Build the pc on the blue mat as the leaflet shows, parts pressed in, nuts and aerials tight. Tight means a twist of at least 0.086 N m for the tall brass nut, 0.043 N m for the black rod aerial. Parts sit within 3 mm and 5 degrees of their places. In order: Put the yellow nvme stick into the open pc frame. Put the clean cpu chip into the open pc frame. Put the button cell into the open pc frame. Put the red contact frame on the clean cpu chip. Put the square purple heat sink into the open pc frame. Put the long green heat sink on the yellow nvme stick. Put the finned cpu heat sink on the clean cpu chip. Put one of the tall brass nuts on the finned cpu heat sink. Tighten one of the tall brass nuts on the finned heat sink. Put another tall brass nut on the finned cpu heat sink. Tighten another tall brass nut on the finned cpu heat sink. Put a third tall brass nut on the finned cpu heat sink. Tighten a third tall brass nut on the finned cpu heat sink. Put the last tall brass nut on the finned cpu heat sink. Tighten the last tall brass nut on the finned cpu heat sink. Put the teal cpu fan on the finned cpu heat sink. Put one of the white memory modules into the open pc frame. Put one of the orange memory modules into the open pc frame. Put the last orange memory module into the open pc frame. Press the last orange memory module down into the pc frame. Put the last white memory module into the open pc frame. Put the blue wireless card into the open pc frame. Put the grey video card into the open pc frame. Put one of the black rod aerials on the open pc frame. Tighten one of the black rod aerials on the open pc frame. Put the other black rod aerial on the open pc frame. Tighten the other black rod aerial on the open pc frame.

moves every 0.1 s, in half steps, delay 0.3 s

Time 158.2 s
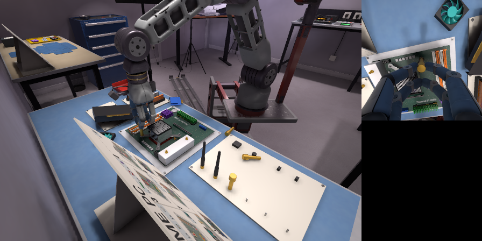C536 R467592373501600500447500585010t518486647i518513647m482505643r482495643e541497421

R504500498500520500500t500520491i499472486m500484491r500517491
Rt500522489i499469483m500481489r500519489
hold
hold
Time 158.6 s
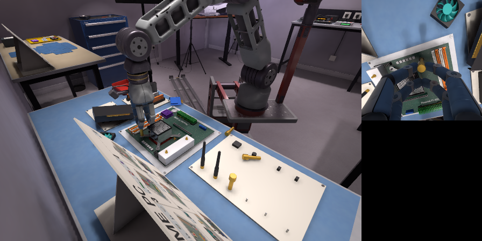C536 R468592372499600500458500591010t518487647i518513647m482505643r482495643e542497421

R503500499500510500500
R504500498500518500500
R504500500500514500500t501522489i499469483r500520489
R504500500i499469483
